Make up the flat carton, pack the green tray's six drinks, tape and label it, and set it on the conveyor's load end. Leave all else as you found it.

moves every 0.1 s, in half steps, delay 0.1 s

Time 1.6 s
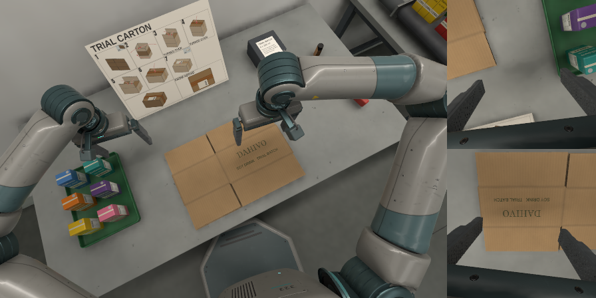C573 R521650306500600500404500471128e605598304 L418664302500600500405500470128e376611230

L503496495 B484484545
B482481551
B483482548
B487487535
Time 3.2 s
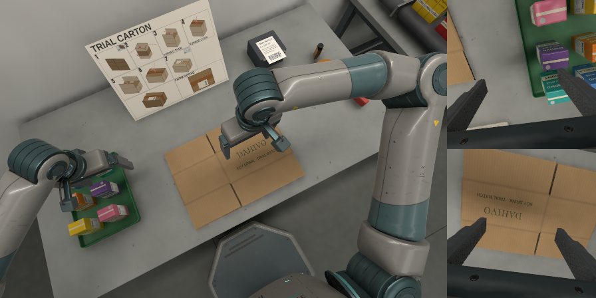C573 R511651299499600499411499454116e594599311 L406664284494599514406499465119e380612197

R523504511497500505500 L478462612554554541500e494508493
R523504511497502505495 L483452606553556543496e494510491
R523504511497502505500 L493444596550556546500
R524504513497502505494 L503436584548556549496
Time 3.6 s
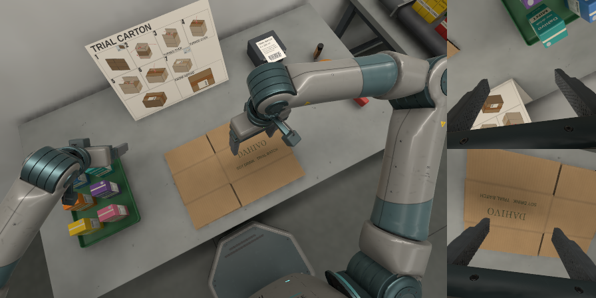C573 R515652301496600498411495454105e600601312 L403657304481586548402482494110e379613195

R523504511497500507500 L514430569545554551500
R525504511499500506494 L525426554543554554496
R525504511499500504500 L535422545542552556500
R525504511499500504494 L541422538540552559497e492506481
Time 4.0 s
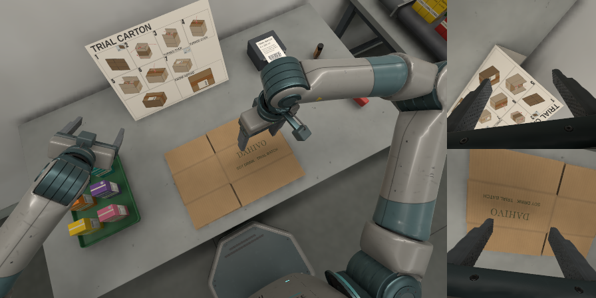C573 R519653303492600496411491455093e606605311 L405645316478563574414451517102e378615193

R524504513497500505500 L545422537538550559500
R524504513497500505494 L550424538536550559496
R524504513497502505500 L554426539537548561500
R523504511497502505494 L554430537537548563496
